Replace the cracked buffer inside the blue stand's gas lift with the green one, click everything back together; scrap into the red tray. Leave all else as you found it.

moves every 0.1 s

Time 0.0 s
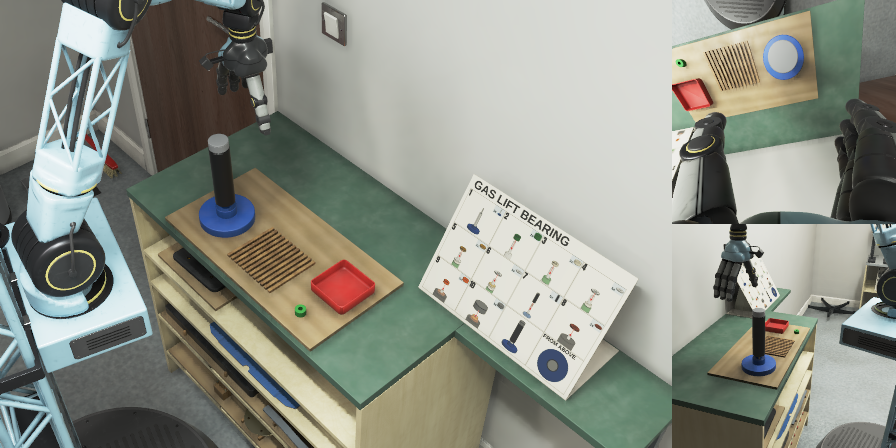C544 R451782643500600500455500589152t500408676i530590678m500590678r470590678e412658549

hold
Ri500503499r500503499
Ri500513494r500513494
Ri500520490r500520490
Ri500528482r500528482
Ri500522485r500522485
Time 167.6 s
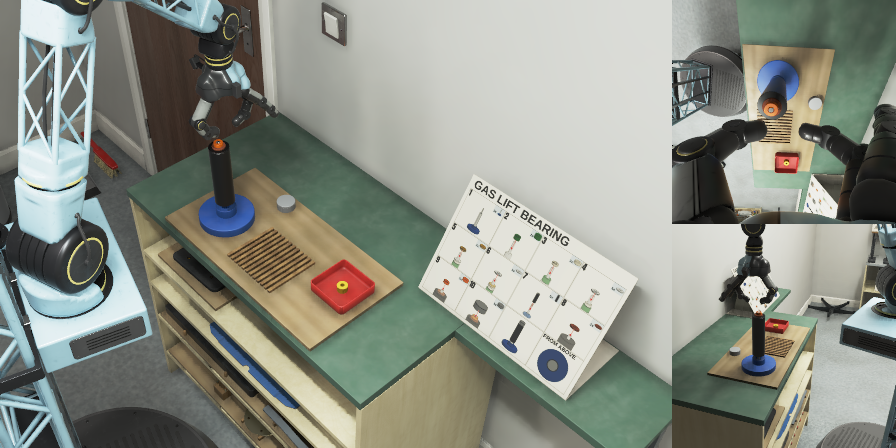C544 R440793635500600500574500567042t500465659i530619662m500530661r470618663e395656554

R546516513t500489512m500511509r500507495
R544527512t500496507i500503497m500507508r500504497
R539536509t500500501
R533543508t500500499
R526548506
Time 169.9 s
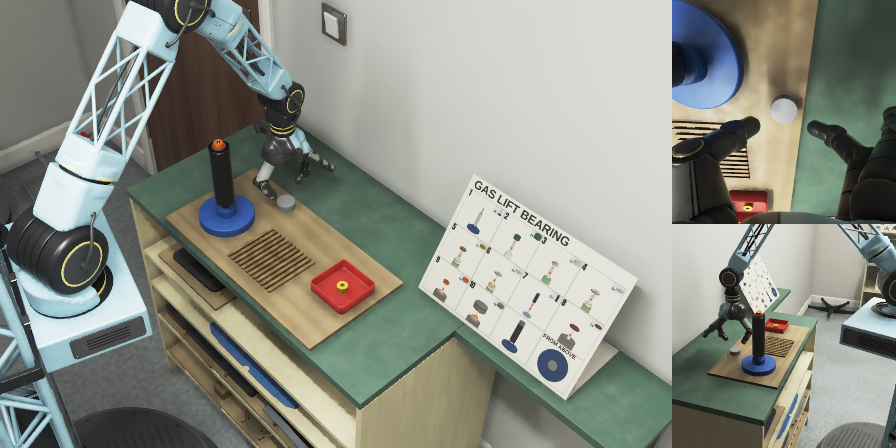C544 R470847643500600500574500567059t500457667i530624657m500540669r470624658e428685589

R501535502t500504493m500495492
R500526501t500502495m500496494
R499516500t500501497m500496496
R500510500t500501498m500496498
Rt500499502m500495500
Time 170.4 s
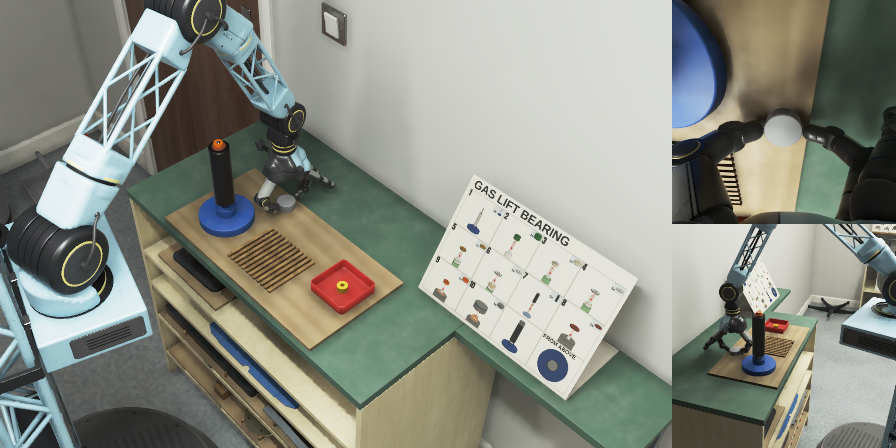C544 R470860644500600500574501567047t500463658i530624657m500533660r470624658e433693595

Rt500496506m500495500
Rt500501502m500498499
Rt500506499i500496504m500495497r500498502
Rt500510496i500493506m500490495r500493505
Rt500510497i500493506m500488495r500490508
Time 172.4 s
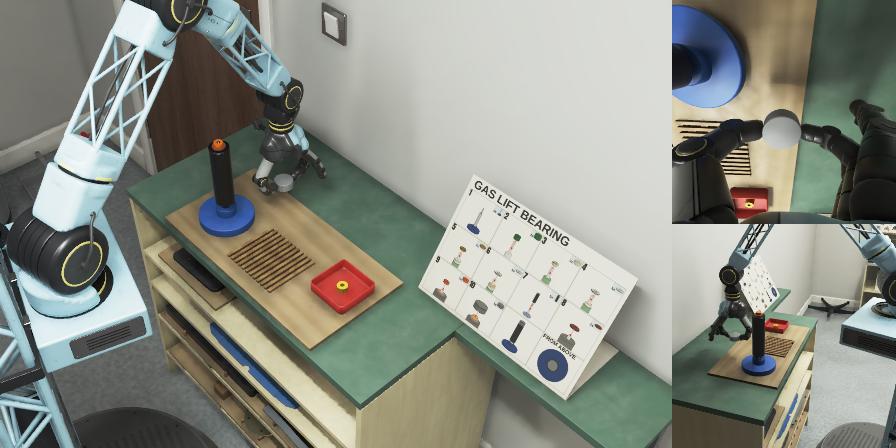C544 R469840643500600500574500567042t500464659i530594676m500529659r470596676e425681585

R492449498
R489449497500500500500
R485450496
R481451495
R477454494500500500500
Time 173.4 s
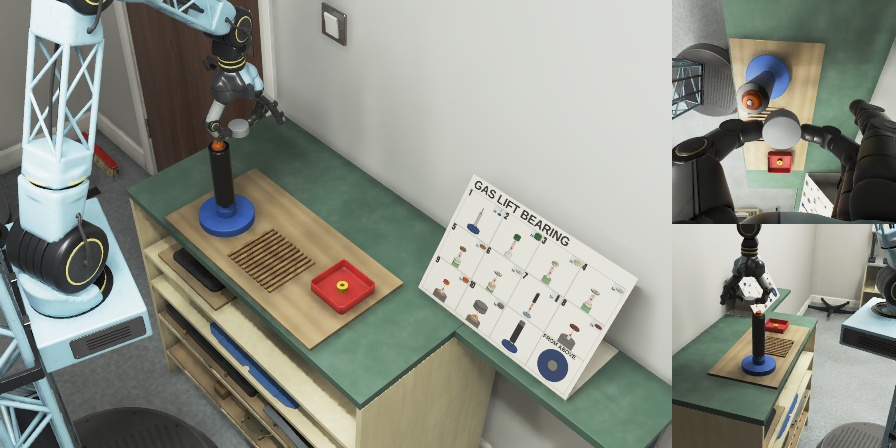C544 R443795636502600502574498567042t500464659i530594676m500529659r470596676e396656555

R468504491
R480510495
R491513498
R498512500
R500508499
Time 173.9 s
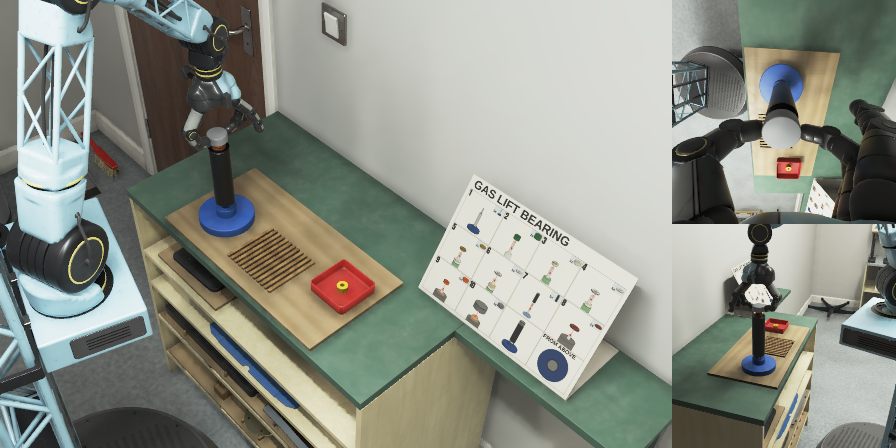C544 R433800633502600502574497568042t500463659i530594676m500529659r470595676e393655553

R500505499
R500502500
hold
hold
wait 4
R500501500t500512497i500501500m500481491
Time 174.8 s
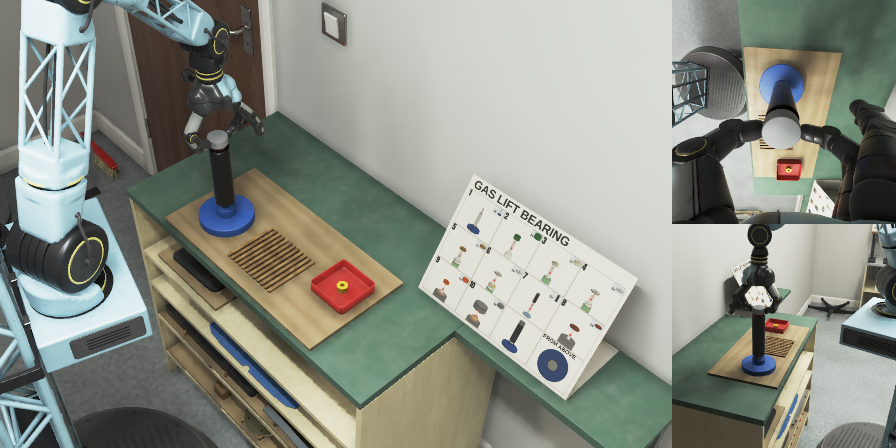C544 R434801633501600502574498568042t500463659i530594676m500529659r470595676e394655554

R500504501t500513496m500479490
R500505501m500479490
R500505500t500513495r500499500
R500505499
R500506500
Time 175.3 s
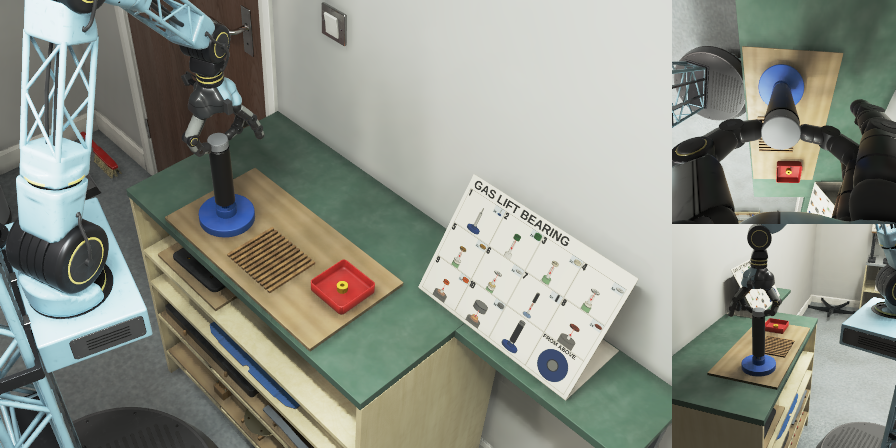C544 R434804633501600502574498568041t500463659i530595676m500528658r470594676e395656556

R500506500
R500506500
R500508500
R500510500
R500511500
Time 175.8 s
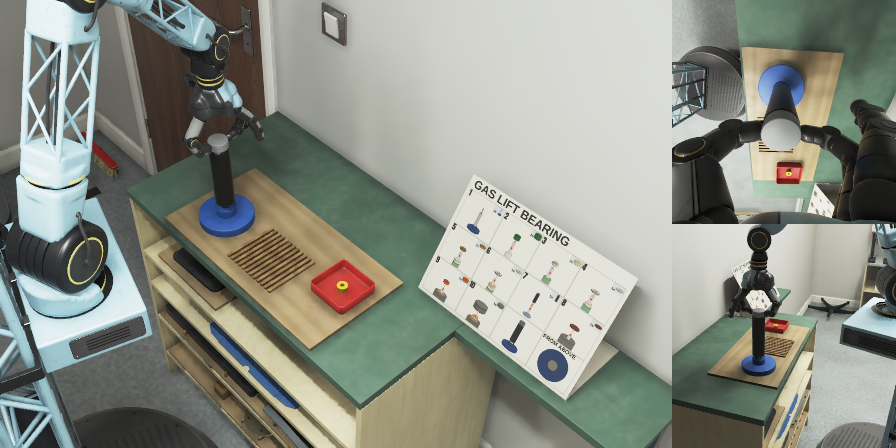C544 R434805633501600502574498568041t500464657i530595676m500528656r470594676e395656557

R500513500t500514496m500482495
R500500500
hold
hold
hold
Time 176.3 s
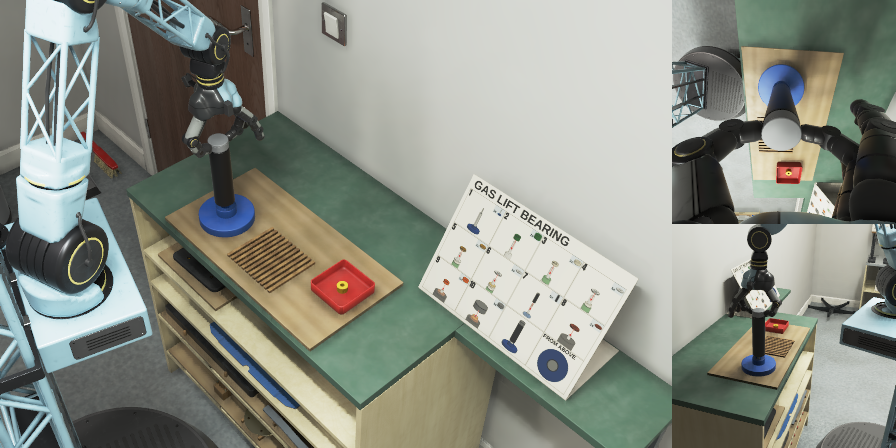C544 R434804633502600502574498568041t500464657i530595676m500528658r470594676e395656556

Rm500481493
hold
R500501500
R500498500
R500497500
hold
R500498500
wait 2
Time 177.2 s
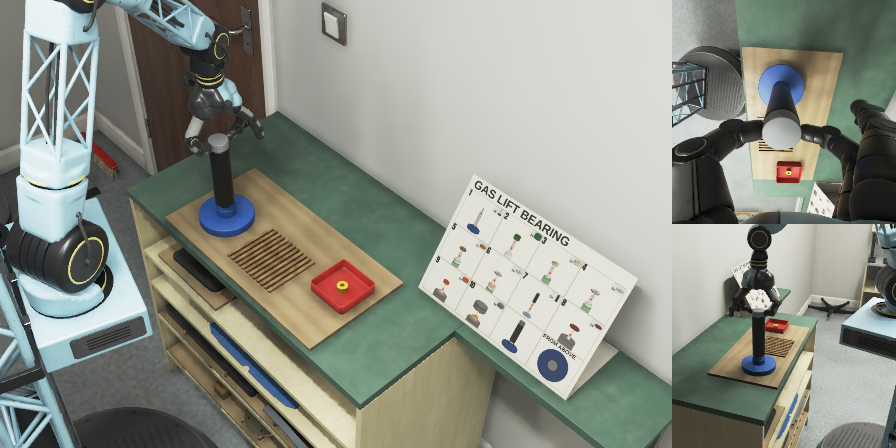C544 R434804633502600502574497568041t500464658i530595676m500529658r470594676e395656556

hold
R500500500t500509497m500486495
R500501500t500502499m500496499
Rt500500501m500500501
Rt500500499
Rt500500501m500501500
Rt500500502
R500497499t500496508m500503500
R500491500t500493512i500512494m500511511r500513494
R500478500t500490514i500520489m500515517r500517491
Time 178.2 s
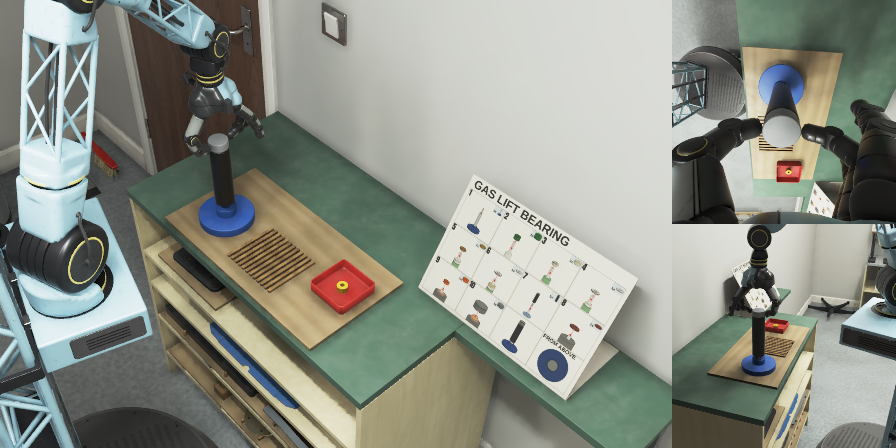C544 R434802633502600502574498568052t500459665i530597675m500534661r470596675e394656555

R500465500t500488510i500520488m500513516r500521488
R500455499t500488506i500517488m500511509r500516489
R500452500t500491503i500512491m500507504r500514490
R500456500t500496500i500508493r500509493
R500464500t500501499i500504496r500506495
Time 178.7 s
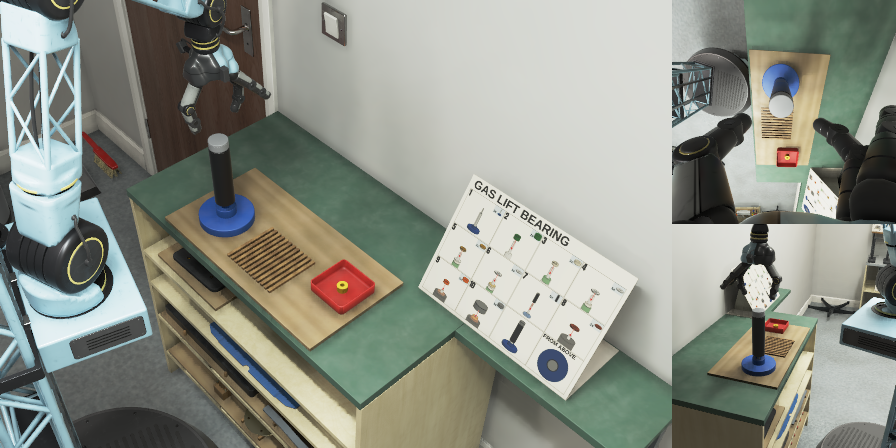C544 R434780633502600503574497568086t500443677i530624658m500552678r470622659e388652543

R500475500i500501499m500501500
R500484500i500505496
R500490500i500505496
R501494500
hold
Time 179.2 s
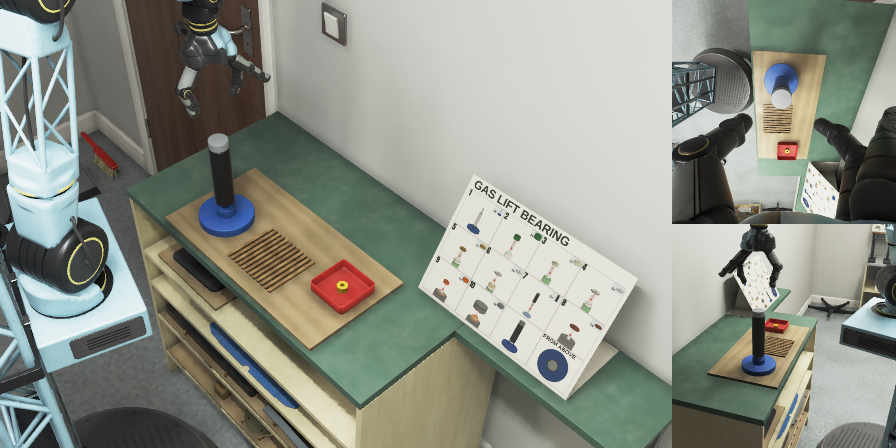C544 R433771633502600502574497568085t500444676i530625657m500553678r470623658e386651539

R500500500
Rr500502498
hold
hold
hold
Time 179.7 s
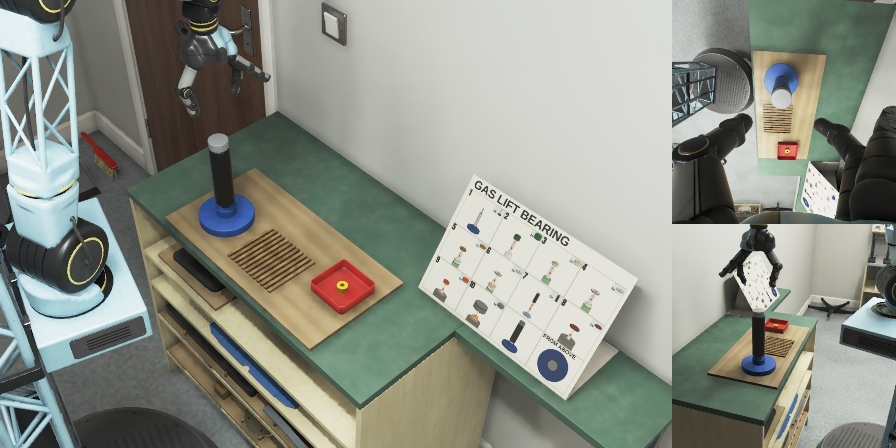C544 R434771633501600502574498568085t500444676i530623658m500553678r470623659e386651539

hold
hold
hold
hold
hold
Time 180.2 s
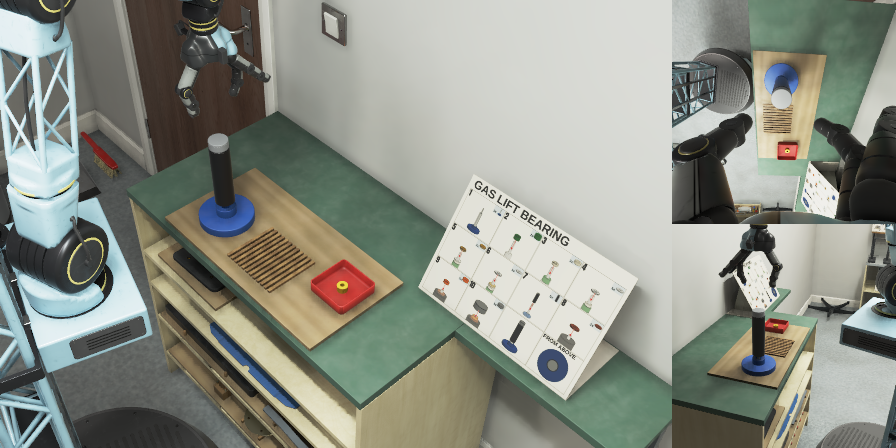C544 R434771633501600502574498568085t500444676i530623658m500553678r470623659e386651539

done
